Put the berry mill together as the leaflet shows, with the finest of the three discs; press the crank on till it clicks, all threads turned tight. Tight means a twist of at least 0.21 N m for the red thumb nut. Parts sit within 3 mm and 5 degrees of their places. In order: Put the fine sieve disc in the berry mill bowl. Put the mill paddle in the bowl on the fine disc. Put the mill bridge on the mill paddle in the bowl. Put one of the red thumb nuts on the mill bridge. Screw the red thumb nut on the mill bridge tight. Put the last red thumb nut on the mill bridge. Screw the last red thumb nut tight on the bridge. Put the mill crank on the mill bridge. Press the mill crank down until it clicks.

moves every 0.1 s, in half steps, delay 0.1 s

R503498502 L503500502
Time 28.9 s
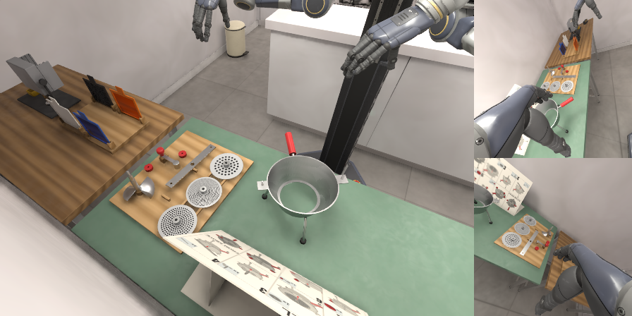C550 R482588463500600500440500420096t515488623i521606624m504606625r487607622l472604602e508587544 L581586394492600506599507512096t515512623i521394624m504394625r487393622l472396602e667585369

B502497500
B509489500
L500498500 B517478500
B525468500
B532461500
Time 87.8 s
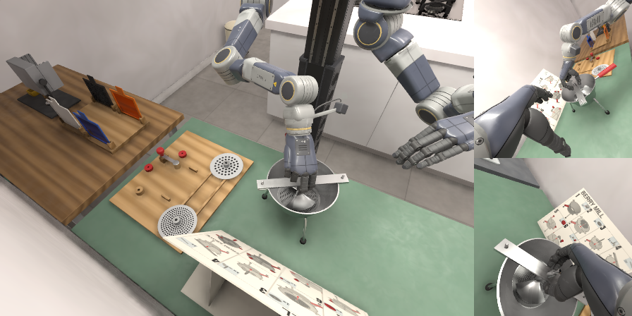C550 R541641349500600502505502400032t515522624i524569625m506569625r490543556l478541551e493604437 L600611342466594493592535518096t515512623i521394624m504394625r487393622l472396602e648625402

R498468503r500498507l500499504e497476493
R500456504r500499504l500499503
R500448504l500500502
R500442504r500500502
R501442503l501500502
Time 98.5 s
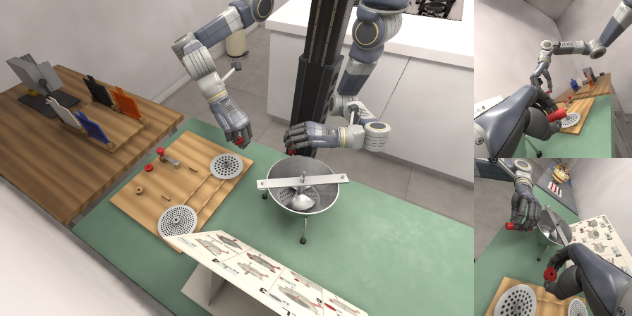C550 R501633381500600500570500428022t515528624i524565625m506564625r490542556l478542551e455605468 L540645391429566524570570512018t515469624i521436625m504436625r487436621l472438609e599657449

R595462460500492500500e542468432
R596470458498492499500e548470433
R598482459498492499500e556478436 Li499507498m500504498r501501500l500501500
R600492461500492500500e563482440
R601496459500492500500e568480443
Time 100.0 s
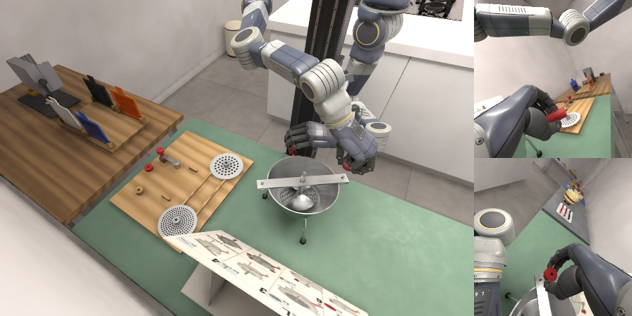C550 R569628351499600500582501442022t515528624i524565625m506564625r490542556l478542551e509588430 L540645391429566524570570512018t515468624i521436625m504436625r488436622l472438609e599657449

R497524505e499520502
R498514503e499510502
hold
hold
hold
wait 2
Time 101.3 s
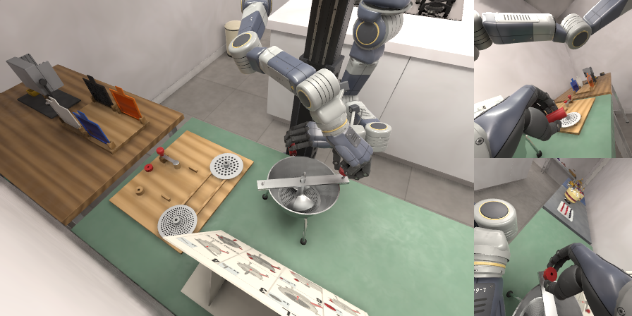C550 R568633351500600500582500442022t515528624i524565625m506564625r490542556l478542551e507591430 L540645391429566524570570512018t515469624i521436625m504436625r488436622l472438609e599657449

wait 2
R499502502
R499504502
R501504503
R501502503
R501504503
R500504504
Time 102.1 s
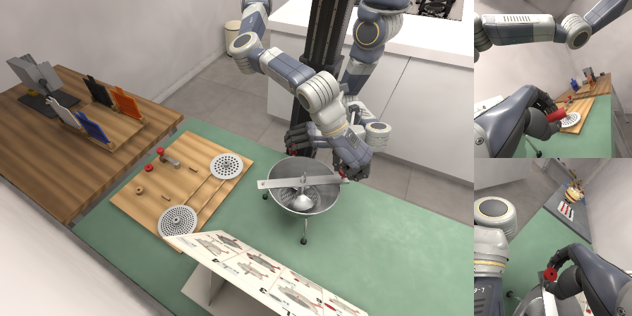C550 R568634351500600500582500442022t515528624i524565625m506564625r490542556l478542551e508592430 L540645391429566524570570512018t515469624i521436625m504436625r488436622l472438609e599657450

R500506504
R498506503
R498508503
R498510503
R498510503
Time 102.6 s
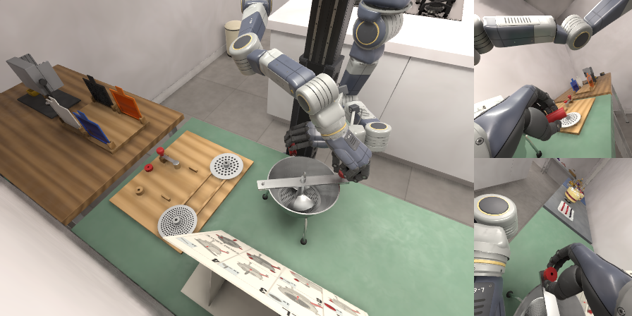C550 R568635351500600500582500442022t515528624i524564625m506564625r490542556l478542551e508593431 L540645391429566524570570512018t515469624i521436625m504436625r488436622l472438609e599657449

hold
hold
R499500502
R499492502
R498488503
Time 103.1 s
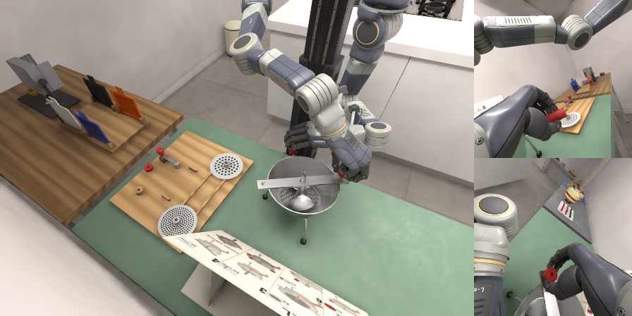C550 R568635351500600500582500442022t515527624i524564625m506564625r490542556l478542551e508593431 L540645391429566524570570512018t515469624i521436625m504436625r488436622l472438609e599657449

R500484504
hold
hold
hold
hold
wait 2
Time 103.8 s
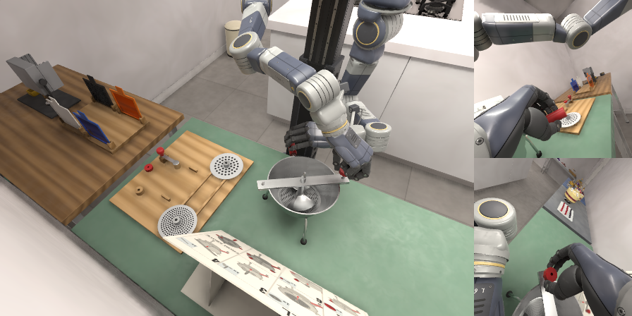C550 R568633351500600500582500442022t515527624i524564625m506564625r490542556l478542551e508592430 L540645391429566524570570512018t515469624i521436625m504436625r488436622l472438609e599657449

R499500502
R500502500
hold
R501500503
R500502504
R500506504
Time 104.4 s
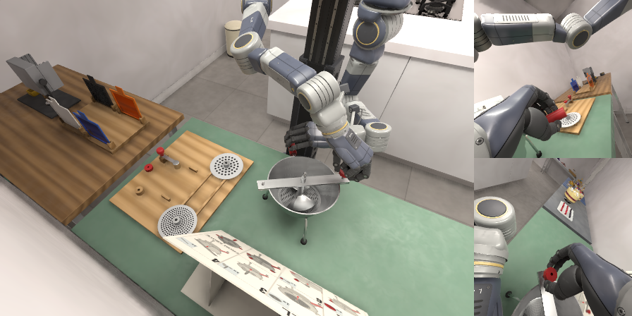C550 R569634350500600500582500442022t515527624i524564625m506564625r490542556l478542551e509592430 L540645391429566524570570512018t515469624i521436625m504436625r488436622l472438609e599657450

R498506503 Lt501490497i500507498m501504499r499501500l500502499
R498506503
R498508503
R500510504
hold
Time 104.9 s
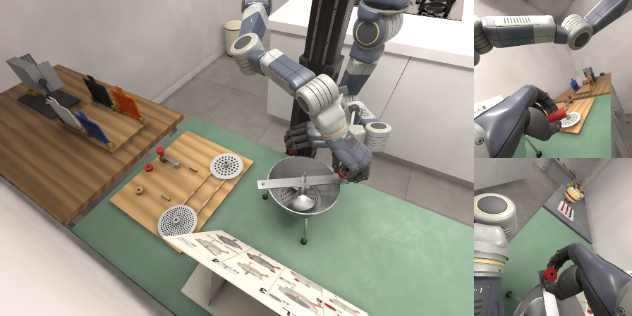C550 R569636350500600500582500442022t515527624i524564625m506564625r490542556l478542551e508593430 L540645391429566524570570512018t515469624i521436625m505436625r487436622l472438609e599657449

hold
R498498503
R498490503
R499486502
R499484502
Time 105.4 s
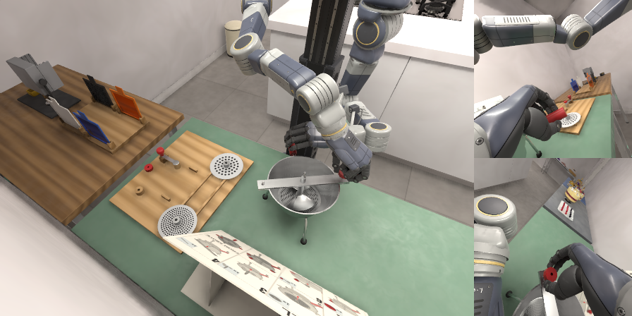C550 R568635350500600500582500442022t515528624i524565625m506564625r490542556l478542551e508593430 L540645391429566524570570512018t515469624i521436625m505436625r487436622l472438609e599657449

R500488504
hold
hold
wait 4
R500502507
R501504510
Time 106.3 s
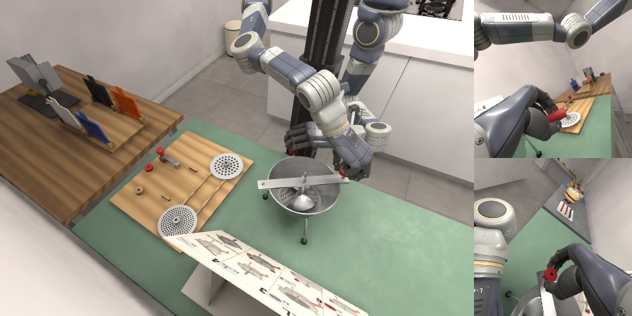C550 R568633350500600500582500442022t515528624i524565625m506564625r490542556l478542551e509592430 L540645391429566524570570512018t515469624i521436625m505436625r487436622l472438609e599657449

R499504509
R500502504
R499502502
R500504504
R500506504
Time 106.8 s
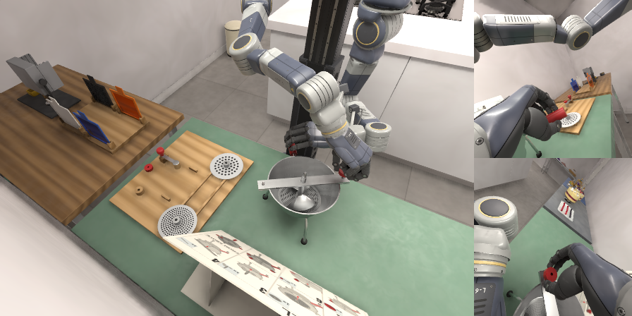C550 R569634351500600500582500442022t515528624i524565625m506564625r490542556l478542551e508593431 L540645391429566524570570512018t515469624i521436625m505436625r487436622l472438609e599657449

R498508503
R500508504
R500510504
hold
R498510503
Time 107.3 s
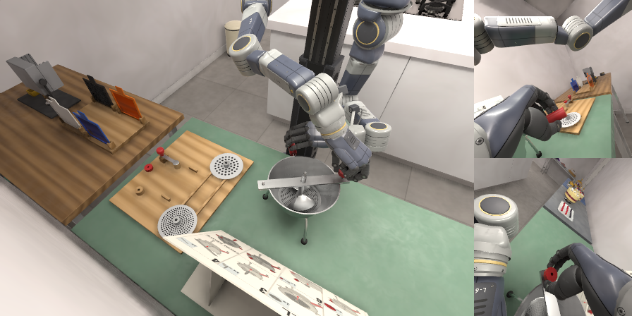C550 R569635351500600499582500442022t515527624i524564625m506564625r490542556l478542551e507594431 L540645391429566524570570512018t515469624i521436625m505436625r487436622l472438609e599657449

hold
hold
R498502503
R498494503
R499488502
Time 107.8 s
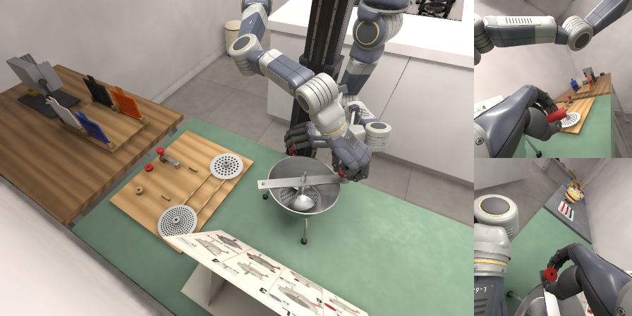C550 R568635351500600500582500442022t515527624i524564625m506564625r490542556l478542551e507594431 L540645391429566524570570512018t515469624i521436625m505436625r487436622l472438609e599657449

R501484503
hold
R500494504t502513496r500501500
hold
Lr500502500l501501500
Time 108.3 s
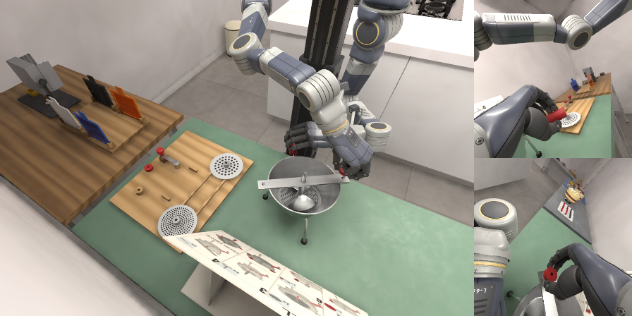C550 R569633351500600500582500442022t515528624i524565625m506564625r490542556l478542551e508593431 L540645391429566524570570512018t515469624i521436625m505436625r487436622l472438609e599657449

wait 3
Lr501503499l500501500
hold
hold
R498502503
R496504502
hold
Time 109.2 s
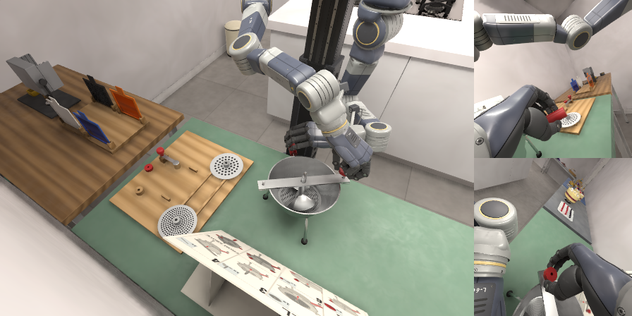C550 R568634351500600500582500442022t515528624i524565625m506564625r490543556l478542551e508593431 L540645391429566524570570512018t515469624i521436625m505436625r487437622l473438609e599657449

R499500502
R501502503
R500504504e498496499
R500506504
R500506504
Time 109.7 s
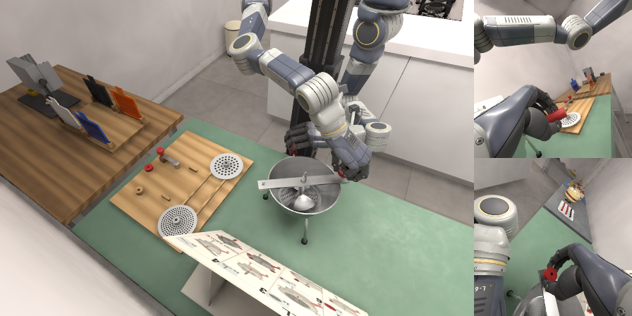C550 R568635351500600500582500442022t515528624i524565625m506564625r490543556l478542551e507593431 L540645391429566524570570512018t516469624i521436625m505436625r487437622l473438609e599657449

R500508504
R500510504
hold
hold
R499500502
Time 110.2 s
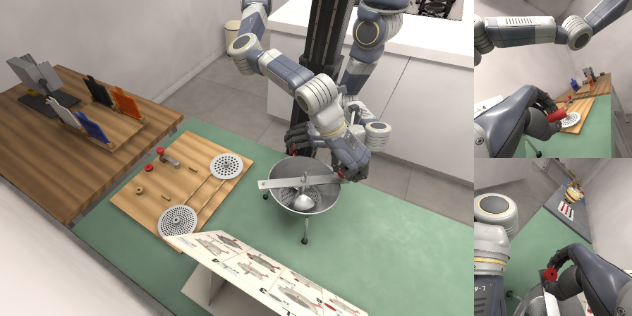C550 R568636351500600500582500442022t515527624i524564625m506563625r490543556l478542551e507593431 L540645391429566524570570512018t515469624i521436625m505436625r487437622l473438609e599657449

R498492503
R500488504
R500484504
hold
hold
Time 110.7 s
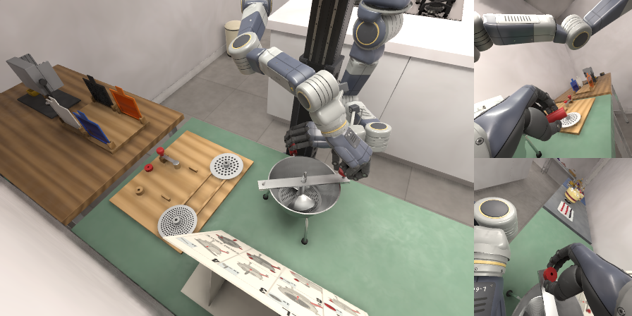C550 R568633351500600500582500442022t516527624i524565625m506564625r490543556l478542551e507592430 L540645391429566524570570512018t516469624i521436625m505436625r488437622l473438609e599657449

R499498502
hold
hold
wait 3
R504500505
R509500508 Ll499501500
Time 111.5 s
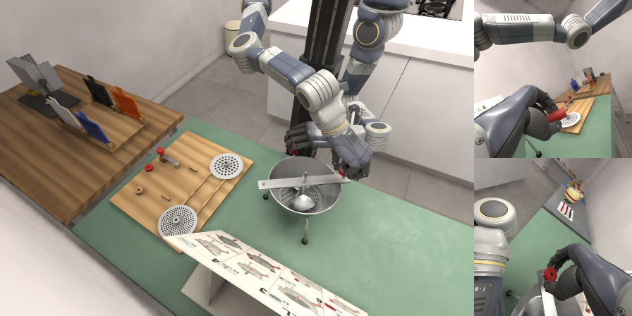C550 R568633351500600500582500442022t516527624i524565625m506564625r490543556l478542551e507592430 L540645391429566524570570512018t516469624i521436625m505436625r488437622l473438609e599657449

R507500507
hold
hold
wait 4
R499500502
R499502502
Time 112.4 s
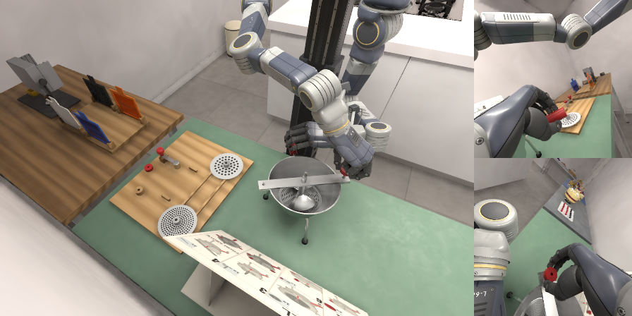C550 R569633351500600500582500442022t516527624i524565625m506564625r490543556l478542551e508592430 L540645391429566524570570512018t516469624i521436625m505436625r488437622l472438609e599657449

R500504504
R500506504
R498506503t501513497
R501506503
R501508503
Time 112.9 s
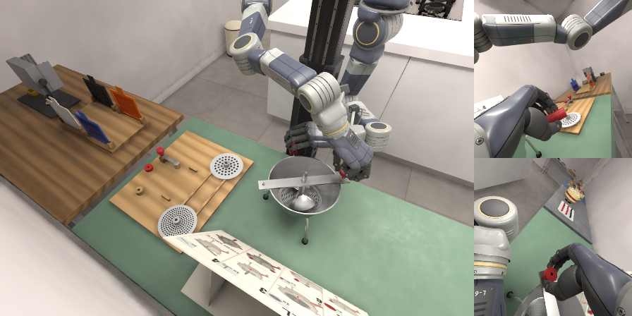C550 R569635351500600500582500442022t515527624i524565625m506564625r490543556l478542551e508593430 L540645391429566524570570512018t516469624i521436625m505436625r488437622l472438609e599657449

R500508504
R498508503
hold
Lm499503499l501502500
hold
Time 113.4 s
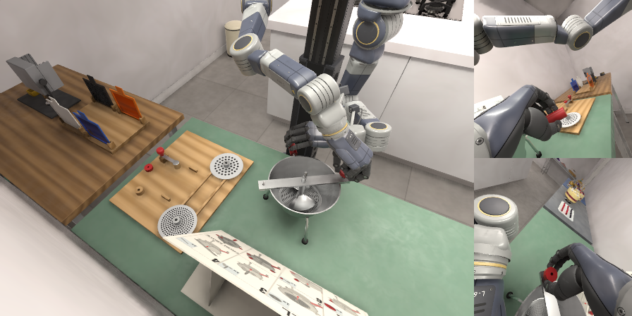C550 R569636351500600500582500442022t515527624i524564625m506563625r490543556l478542551e508593431 L540645391429566524570570512018t516469624i521436625m505436625r488437622l472438609e599657449

R498506503
R498498503
R498490503
R500486504
R500482504
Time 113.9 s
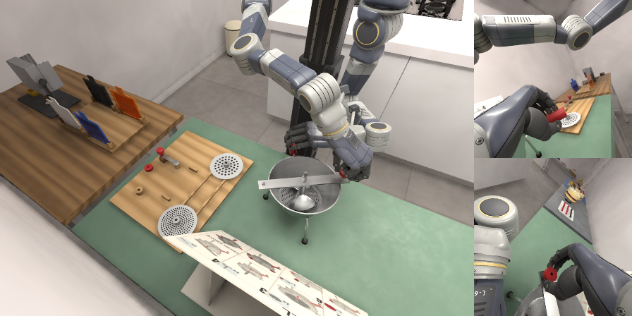C550 R569635351500600500582500442022t515527624i524565625m506564625r490543556l478542551e508593431 L540645391429566524570570512018t516469624i521437625m504436625r488437622l473439609e599657449

hold
hold
R501498503
hold
hold
hold
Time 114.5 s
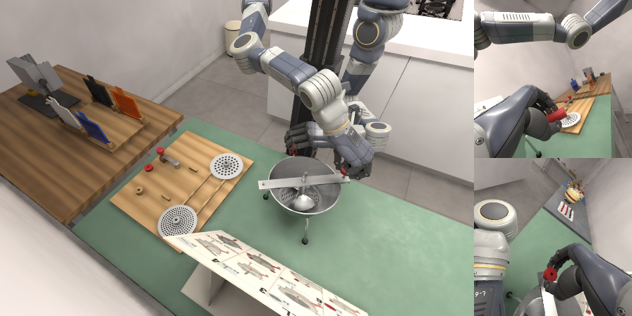C550 R569633351500600500582500442022t515527624i524565625m506564625r490543556l478542551e508592430 L540645391429566524570570512018t516469624i521437625m503436625r488437622l473439609e599657449

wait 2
R496502502 Lt500490498l499502500
R493504500
hold
R499502502
R501504503
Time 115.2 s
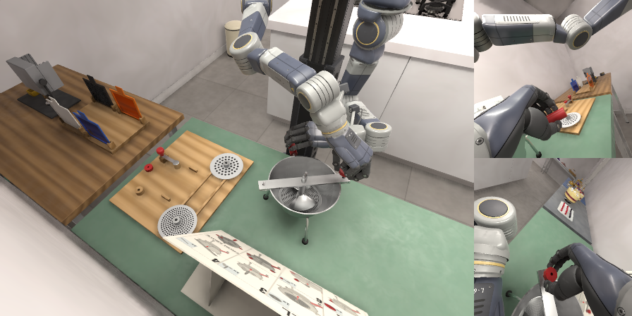C550 R569634351500600500582500442022t515527624i524565625m506564625r490543556l478542551e508592430 L540645391429566524570570512018t515469624i521437625m503436625r488437622l472439610e599657449

R501504503
R500506504
R500508504
R498508503
R498510503
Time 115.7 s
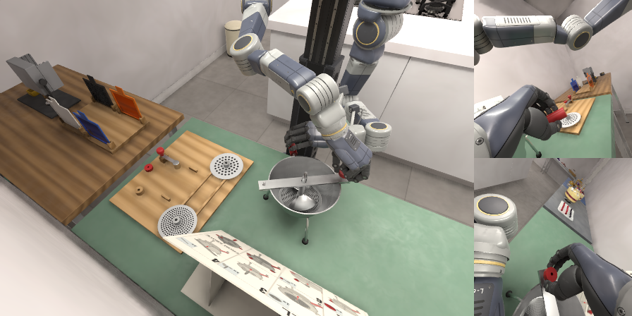C550 R569635351500600500582500442022t515527624i524564625m506564625r490543556l478542551e508593431 L540645391429566524570570512018t515469624i521437625m503436625r488437622l472439610e599657449

hold
hold
R498500503
R498492503
R499488502
R501484503t500512497
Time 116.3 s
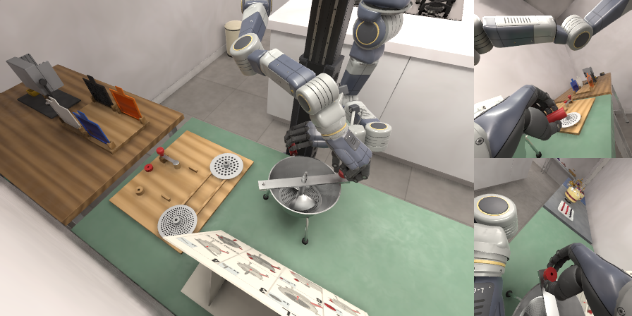C550 R568635351500600500582500442022t515527624i524565625m506564625r490543556l478542551e508593431 L540645391429566524570570512018t515469624i521437625m503436625r488437622l472439610e599657449

hold
hold
hold
hold
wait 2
R504498509
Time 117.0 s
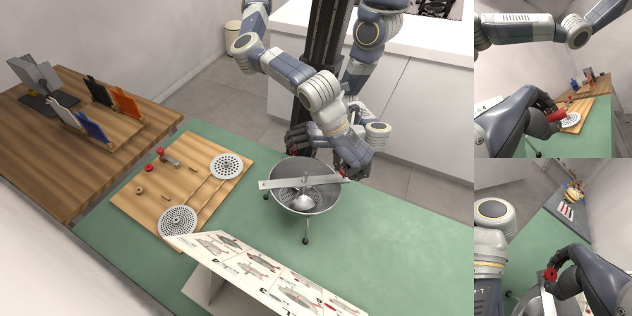C550 R569633351500600500582500442022t515527624i524564625m506564625r490543556l478542551e508592430 L540645391429566524570570512018t515469624i521437625m503436625r488437622l472439610e599657449

R506498513
R503500511
hold
hold
Lm501503499l501502499
hold
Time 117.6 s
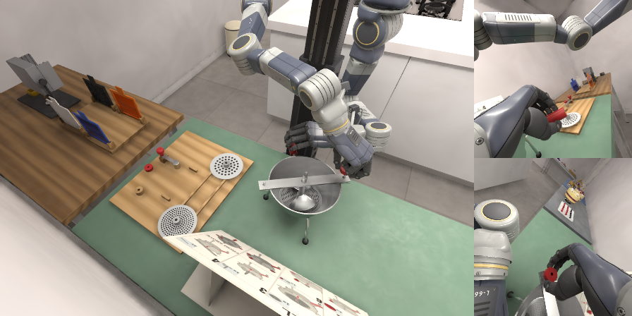C550 R569633352500600500582500442022t515527624i524564625m506564625r490543556l478542551e507593431 L540645391429566524570570512018t515469624i521437625m504436625r488437622l472439609e599657449

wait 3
R501500503t502512497
R501502503
R501504503
R501506503e501496498
R500506504
R498506503
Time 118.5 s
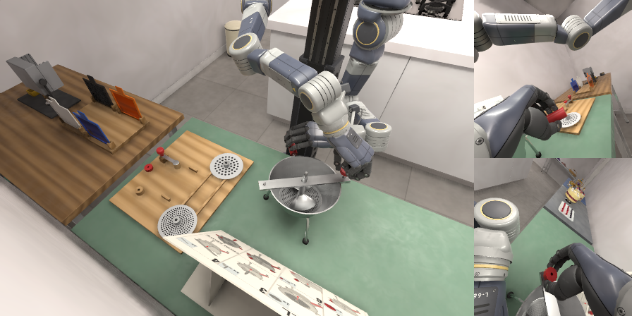C550 R570635352500600500582500442022t515527624i524565625m506564625r490543556l478542551e508593431 L540645391429566524570570512018t515469624i521437625m504436625r488437622l472439609e599657449

R500508504
R500508504
hold
R499508502
hold
